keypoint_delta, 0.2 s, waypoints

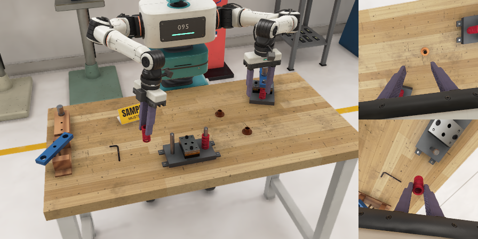R -131 815 1048, -15 98 -12, 63 0 -78, 29. L 296 789 1244, 0 100 0, -97 0 -25, 68. Base. Camera 976, -1 59 80, 100 1 0

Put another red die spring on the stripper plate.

R579481526504500496495500504 L500500501499500499499500499 B500500500
